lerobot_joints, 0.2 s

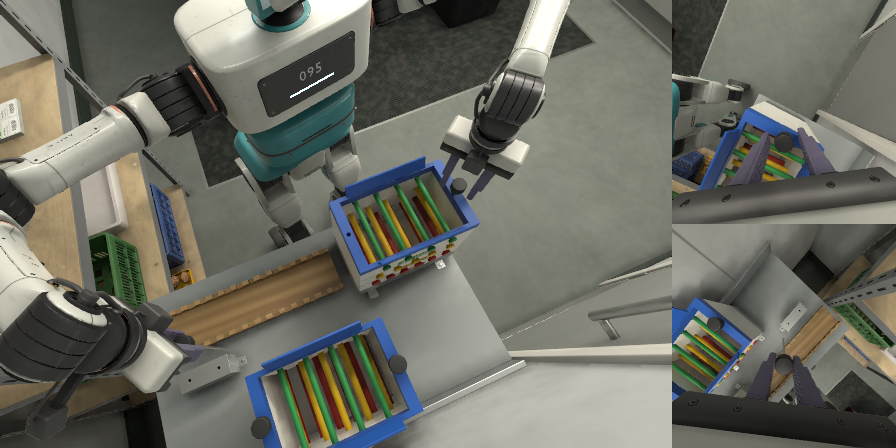R joints 135 66 -115 91 -73 107 -88, 424 -428 353, -1 -2 -100, -93 -36 2, 30. L joints 124 35 -115 102 -64 81 -7, 441 160 270, 0 0 -100, 91 41 0, 51. Torso joints 382. Base. Camera 589 -220 912, -33 18 -93, 56 82 -4
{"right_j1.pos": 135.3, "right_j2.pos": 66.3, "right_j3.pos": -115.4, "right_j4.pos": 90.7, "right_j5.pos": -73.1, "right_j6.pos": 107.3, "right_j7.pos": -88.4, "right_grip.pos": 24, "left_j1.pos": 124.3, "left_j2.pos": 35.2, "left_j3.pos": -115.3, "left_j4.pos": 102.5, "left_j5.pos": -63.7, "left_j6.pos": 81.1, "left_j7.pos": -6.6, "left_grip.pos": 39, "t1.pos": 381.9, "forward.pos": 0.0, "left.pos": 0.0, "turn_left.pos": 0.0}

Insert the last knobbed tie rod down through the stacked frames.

{"right_j1.pos": 137.8, "right_j2.pos": 62.9, "right_j3.pos": -114.5, "right_j4.pos": 94.5, "right_j5.pos": -68.0, "right_j6.pos": 107.7, "right_j7.pos": -72.4, "right_grip.pos": 0, "left_j1.pos": 127.0, "left_j2.pos": 34.5, "left_j3.pos": -118.8, "left_j4.pos": 102.9, "left_j5.pos": -61.8, "left_j6.pos": 78.4, "left_j7.pos": 18.8, "left_grip.pos": 39, "t1.pos": 382.6, "forward.pos": 0.1, "left.pos": 0.0, "turn_left.pos": 0.0}
